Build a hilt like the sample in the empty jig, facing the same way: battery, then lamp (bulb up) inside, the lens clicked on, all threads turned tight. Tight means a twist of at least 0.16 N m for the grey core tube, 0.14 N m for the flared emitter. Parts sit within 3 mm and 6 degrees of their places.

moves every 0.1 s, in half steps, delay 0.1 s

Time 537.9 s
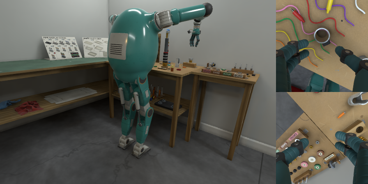C519 R635513654500600500478500598052t500465646i512533647m488534647e623449581 L500550720499600500600500490051t500535645i512466647m488467647e435458714

L501530503500484500500
L501520503500492500500
hold
L500500500
hold
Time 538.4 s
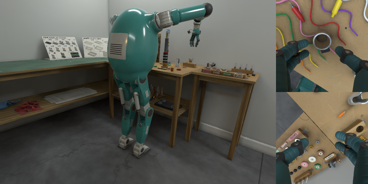C519 R635513654500600500478500598052t500465646i512533647m488534647e623449581 L501556721500600500600500505051t500535645i512466647m488467647e436461715

hold
hold
L500514507
L501528513
L501536510
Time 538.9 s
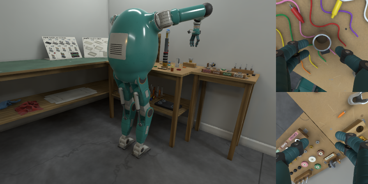C519 R635513654500600500478500598052t500465646i512533647m488534647e623449581 L501558722500600500600500505051t500535645i512466647m488467647e437462715

L502532504
L500520500
hold
hold
Lt500496500i500504500m500505500
Lt500490500i500510500m500506500
